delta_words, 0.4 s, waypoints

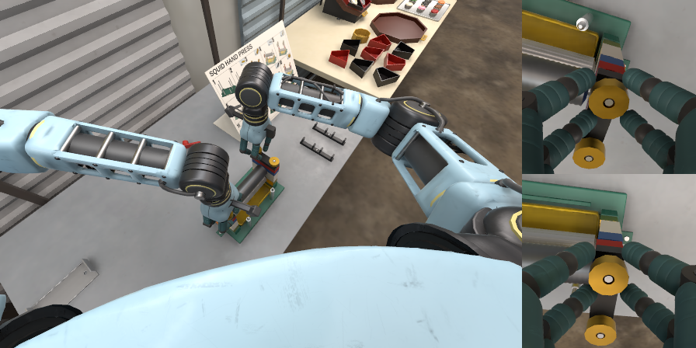R -11 490 344, 1 100 0, 51 0 86, 18, tips 19 -17 131, 19 17 131, -19 17 131, -19 -17 131. L -87 491 148, -1 100 0, -38 0 -93, 18, tips 19 17 131, 19 -17 131, -19 -17 131, -19 17 131. Base. Camera 674, 0 88 47, 100 0 0

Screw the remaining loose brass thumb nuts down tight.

R left 1 tipnear 1 ccw 62 close 1t500501500i500500500m500500500r500499500 L near 1 tipaway 1 ccw 62 close 1t500500500i500500500m500499500r500500500 B500500500
